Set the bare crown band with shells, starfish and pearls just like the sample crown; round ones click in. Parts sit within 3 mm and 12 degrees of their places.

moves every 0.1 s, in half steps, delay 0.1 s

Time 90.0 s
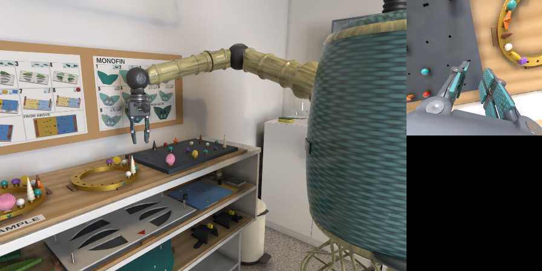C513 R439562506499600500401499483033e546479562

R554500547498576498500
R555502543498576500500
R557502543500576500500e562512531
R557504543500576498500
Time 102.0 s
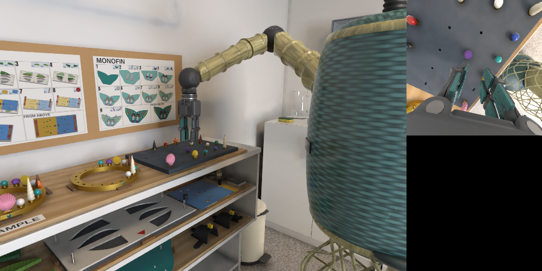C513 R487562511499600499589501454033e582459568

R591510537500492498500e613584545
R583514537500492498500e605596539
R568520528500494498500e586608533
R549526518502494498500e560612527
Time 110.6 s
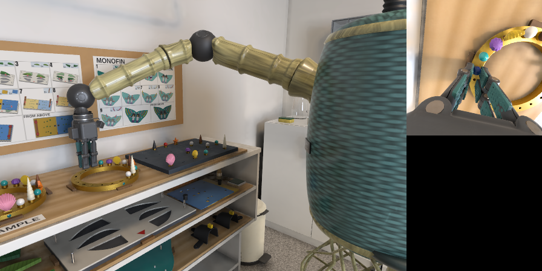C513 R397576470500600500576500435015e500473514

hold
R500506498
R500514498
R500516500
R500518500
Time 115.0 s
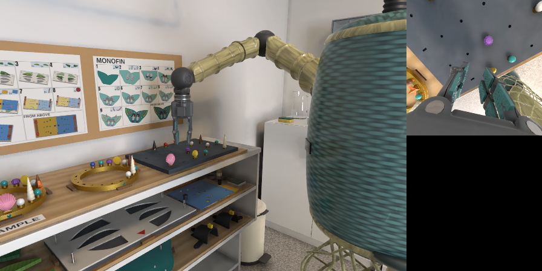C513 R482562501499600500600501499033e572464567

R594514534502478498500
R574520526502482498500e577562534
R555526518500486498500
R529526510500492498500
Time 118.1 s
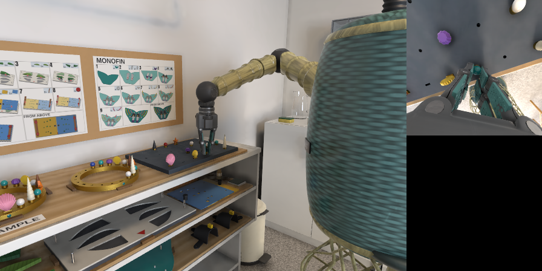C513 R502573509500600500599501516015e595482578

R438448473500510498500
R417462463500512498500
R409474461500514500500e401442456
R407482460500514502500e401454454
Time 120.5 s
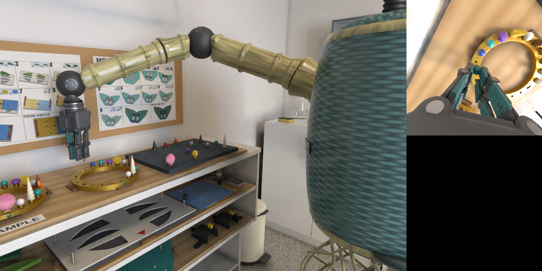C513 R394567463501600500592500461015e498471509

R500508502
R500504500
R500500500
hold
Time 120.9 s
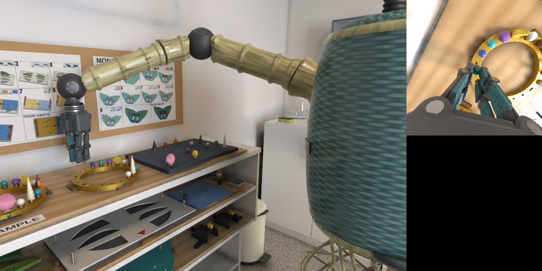C513 R394568463500600500592500461015e498471509

hold
hold
hold
R502514500
R502528502
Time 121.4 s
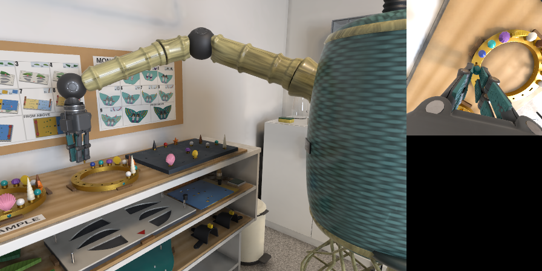C513 R394569463500600500592500461015e498472509

R500532502
R500526500
R500518498
R500510498
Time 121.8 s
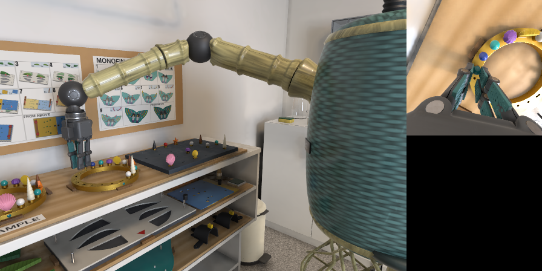C513 R394575464500600500592500461015e497474510

hold
hold
hold
R500508498
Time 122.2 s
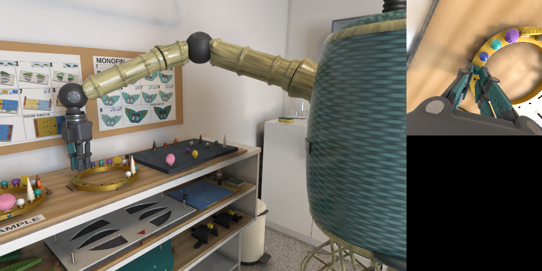C513 R394576463500600500592500461015e497475509

R500516500
R500516500
R500514500
R500516500
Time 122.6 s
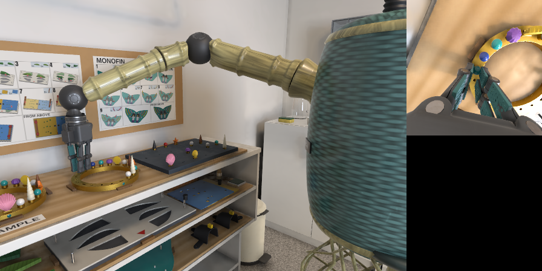C513 R394577463500600501592500461015e496476509

R500514500
R500506500
R500498500
R500494500
R500490500
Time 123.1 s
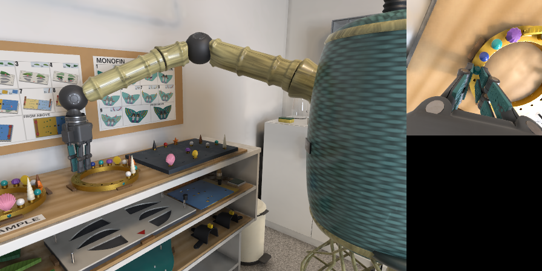C513 R394577463500600500592500461015e497475509

hold
R502494500500500500500
hold
hold
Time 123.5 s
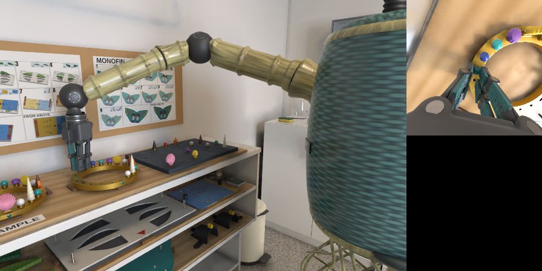C513 R394576463499600500592501461015e497475510

hold
hold
R500504498
R500508498
R500506500
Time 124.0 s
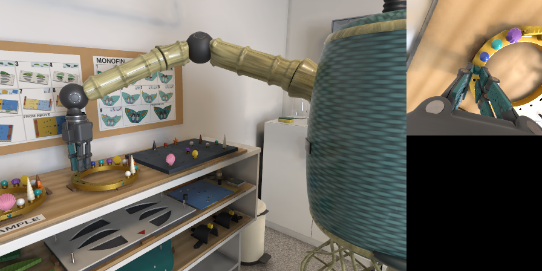C513 R394577463499600500592501461015e497475510

hold
hold
hold
R500500500500500500518
hold
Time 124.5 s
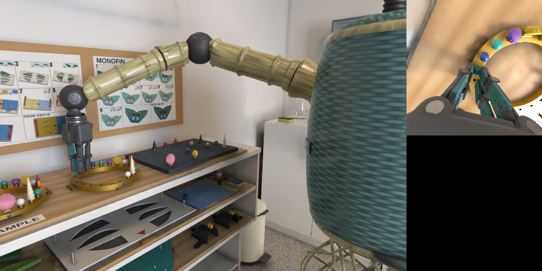C513 R394577463500600500592500461015e497475510

hold
R502500498
hold
hold
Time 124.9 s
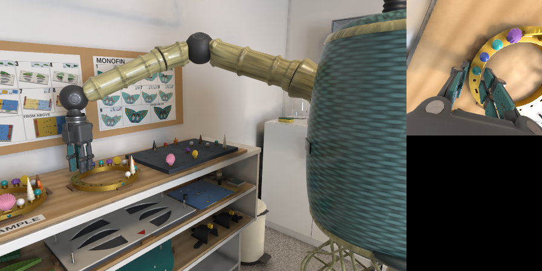C513 R394577463500600500592500461033e497475510

hold
R502480500
R508458505
R533448519500498500500
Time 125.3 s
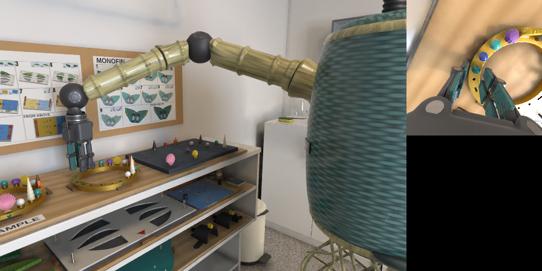C513 R394574464500600500592500461033e497474510

R559452535
R577462546498498500500
R584474549498496498500
R588484549500496498500
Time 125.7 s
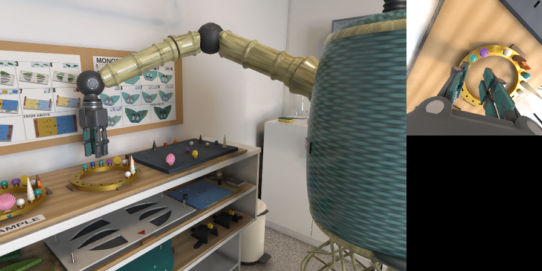C513 R410565473499600500593500463033e511463524

R588488551500496498500
R590490553500496498500e573484570
R590492555500496498500
R588496553
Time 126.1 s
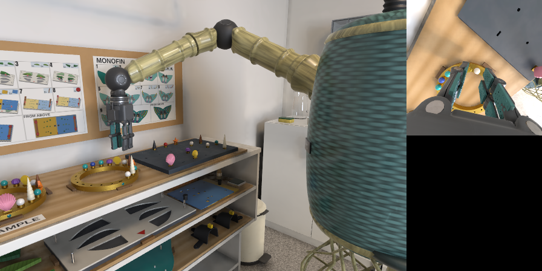C513 R429562485499600500594501466033e528458539

R588496551500496498500
R590498551
R590500551500496498500
R588502553500496498500
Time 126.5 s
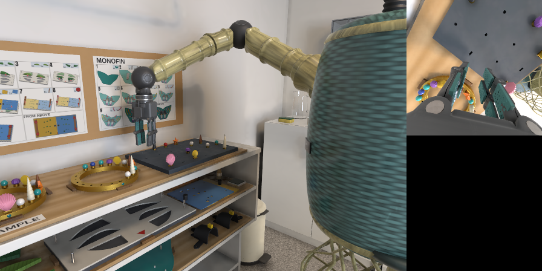C513 R449562496499600500595501468033e546457552

R588502553500496498500
R588504551500496498500e590524555
R588508551500496498500
R582510549
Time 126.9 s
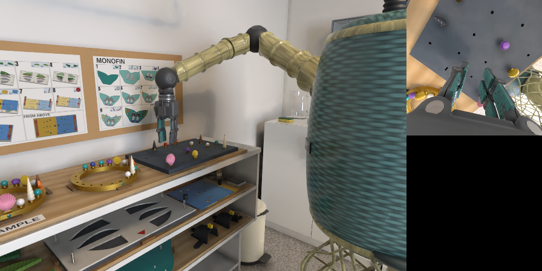C513 R468562508499600499596501471033e566462564

R573514542500498498500
R558522533502498498500
R538526523502498498500
R519526512
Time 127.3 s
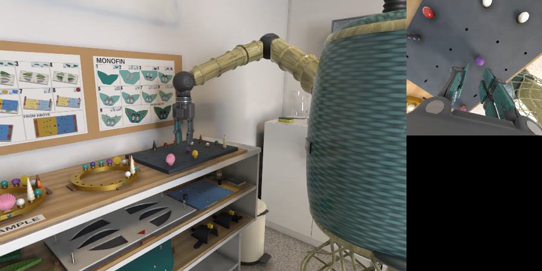C513 R481567515499600500596500472033e580468571

R506520502
R502512500
hold
hold
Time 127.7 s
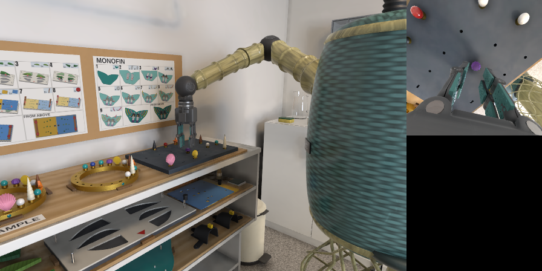C513 R482570516500600500596500472033e580469572

R500500498
hold
hold
R498514498
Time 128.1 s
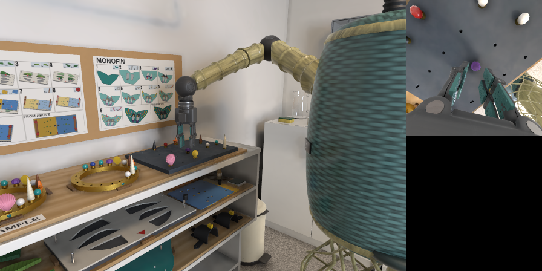C513 R482570516500600500596500472033e580469572

R498528498
R498530498
R500522498
R500514498
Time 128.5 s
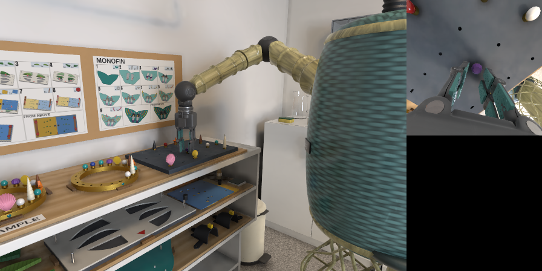C513 R481575516500600500596500472033e577470571

R500510498
hold
hold
hold
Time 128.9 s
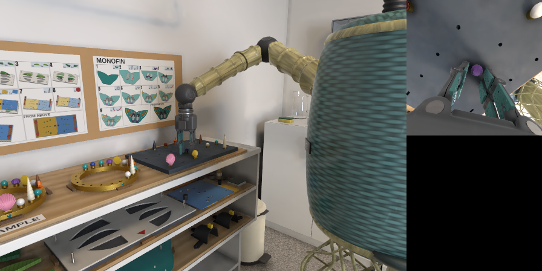C513 R481577516500600500596500472033e577470571

R500498498500500500467
hold
hold
hold
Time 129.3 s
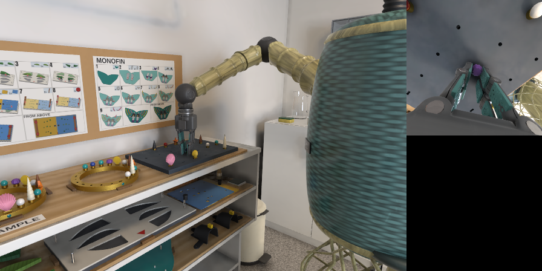C513 R481577516500600500596500472019e577470571

hold
hold
R500478498
R494454496
R474442480500498500500e485478487
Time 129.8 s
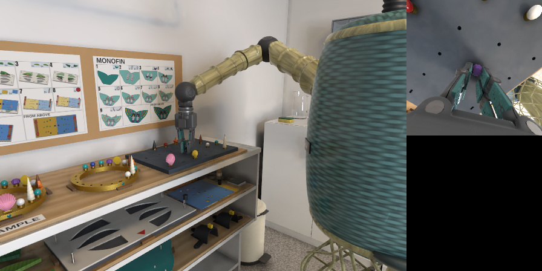C513 R481574515500600500596500472019e577470571

R447444462500496500500
R426458450500496498500
R416472443500496500500
R414482441500496502500
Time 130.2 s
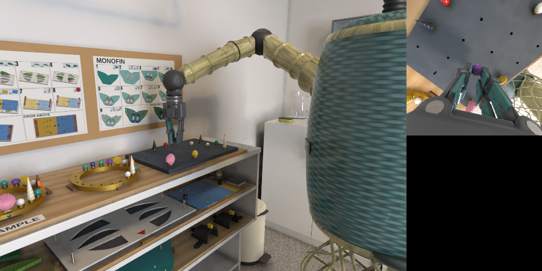C513 R468563507501600500597499475019e568462565

R414486441500494502500
R413490441500494502500
R411492441500496502500
R411494439500496502500
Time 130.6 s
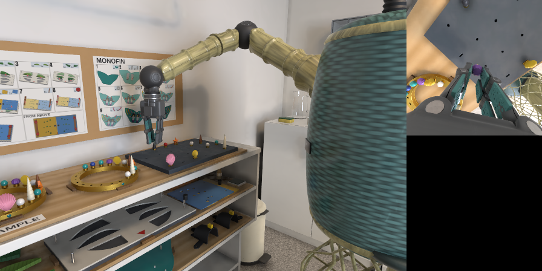C513 R447560492501600500598499479019e542456549

R411494439500494502500e418508443
R411496441500494502500
R412500445500496502500
R412500443500496502500
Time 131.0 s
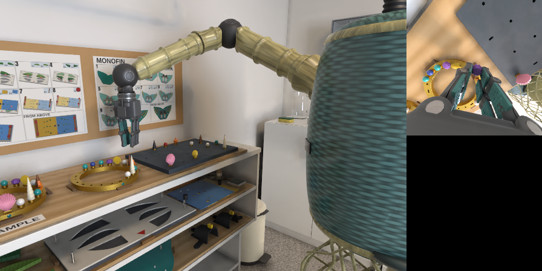C513 R427560479501600500599499483019e524458535

R413502441500496502500
R413504441500496502500
R412506443500496502500
R414508445500494502500
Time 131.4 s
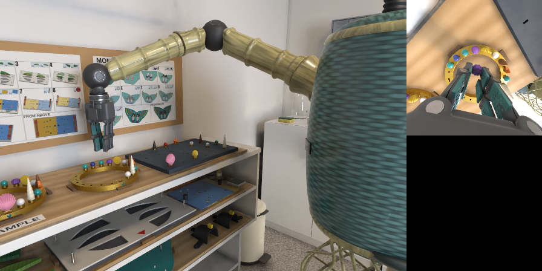C513 R408560465501600500599499486019e508463520

R422514452
R437520461502498502500
R456524472502498502500
R477524486500498502500
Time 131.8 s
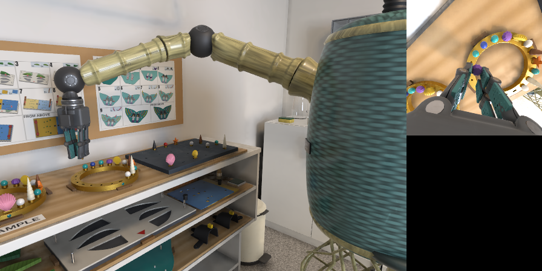C513 R394564456501600500599499489019e497471506

R492522499
R498512502
R500506500
R502502500
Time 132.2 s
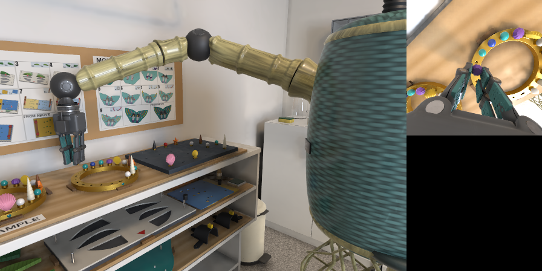C513 R393568455500600500599500490019e496473506

hold
hold
hold
R500512500
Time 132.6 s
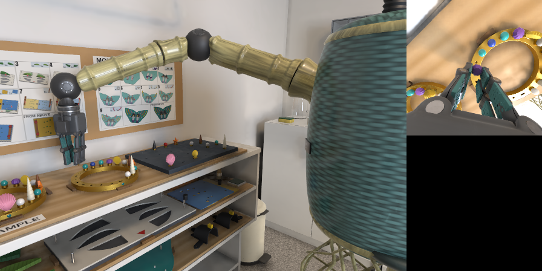C513 R393568455500600500599500490019e496473506

R502524502
R502528504
R500526502
R500520500
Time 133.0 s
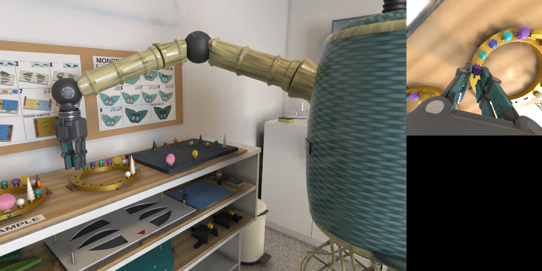C513 R393573456501600500599499490019e495476506

R500514498
R500508500
R500506500
hold
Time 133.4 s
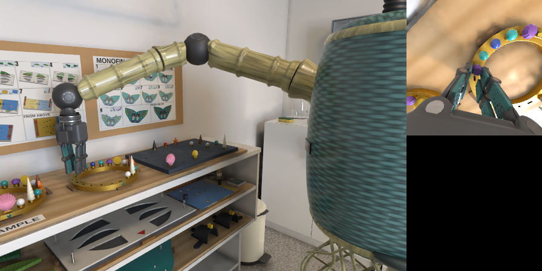C513 R393576456500600500599500490019e495477506

hold
hold
R502508500
R500516500
R500516500
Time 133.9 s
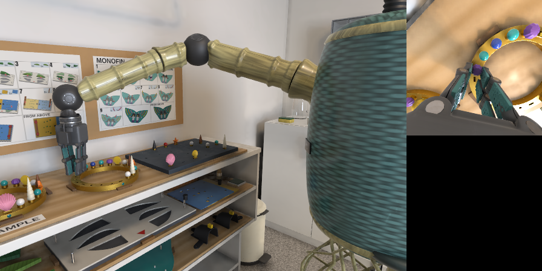C513 R393577456500600500599500490019e495477506

R500516498
hold
R500514500
R500506500
R500498500
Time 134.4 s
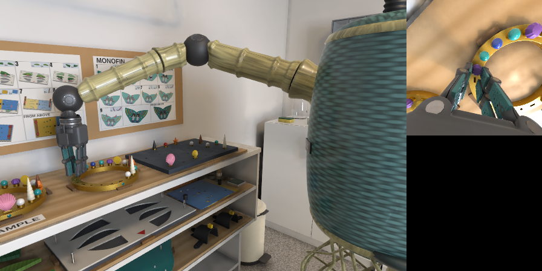C513 R393577456500600500599500490019e494477506

R500494500
R500492498
R500492498
hold
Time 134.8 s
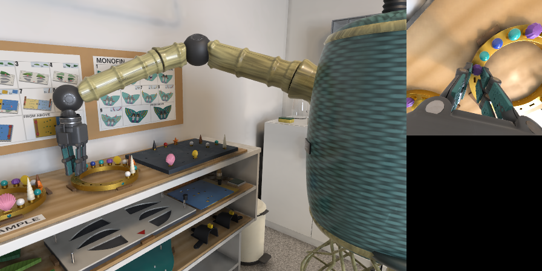C513 R393577456500600500599500490019e495477506

hold
R500502500
R502506500
R502506500
R500502500500500500500
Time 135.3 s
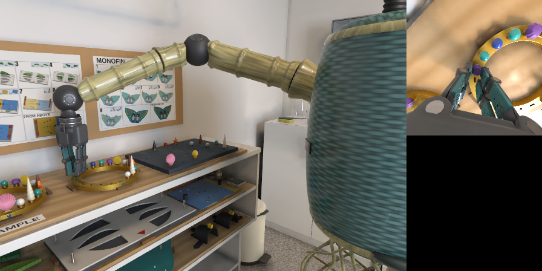C513 R393577456500600500599500490019e495477506

hold
hold
R500502500500500500514
hold
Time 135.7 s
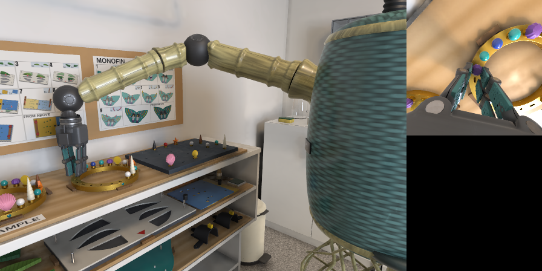C513 R393577456500600500599500490019e495477506

hold
R500498498
hold
hold
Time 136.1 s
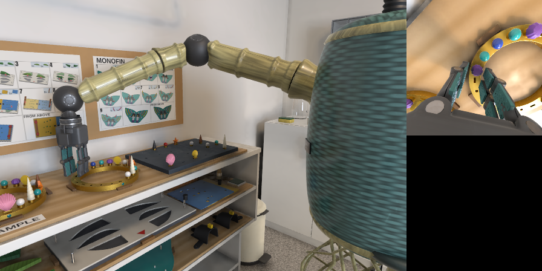C513 R393578456500600500599500490033e495477506

hold
R502476500500498500500
R510454505500494500500
R539442517500474500500
R568444532500454500500
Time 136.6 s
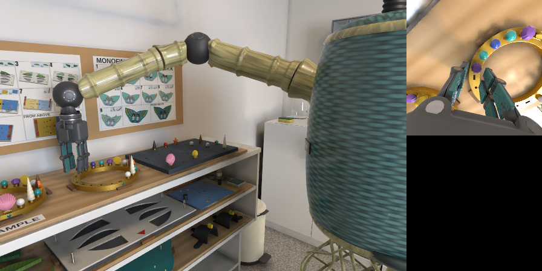C513 R394573456500600500600500492033e496475507

R587456541500440500500
R595470542500432500500
R597480542500430498500
R599484544500430498500
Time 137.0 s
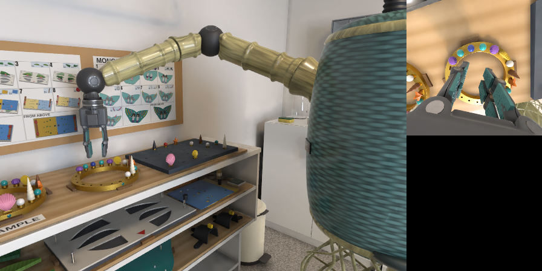C513 R414563465499600500592501540033e513466529

R601490546500430498500
R600492548500430498500
R601494546500430496500
R601494544500428498500e582518577
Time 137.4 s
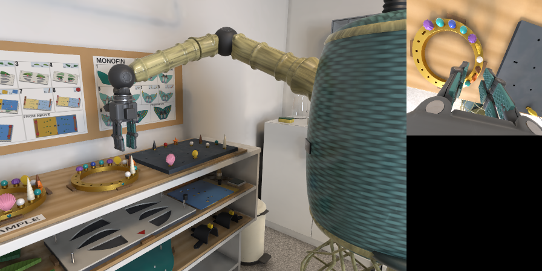C513 R433560474499600500564501577033e527465542

R601496544500428498500e584524573
R603498546500428498500e587526567
R601500546500428498500e589530563
R599502546502430498500
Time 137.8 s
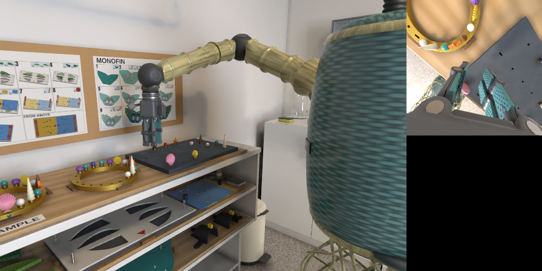C513 R457559486499600500508500600033e551471562

R601506546502430498500
R601506544500430498500
R597510542500432498500
R589512539500436498500
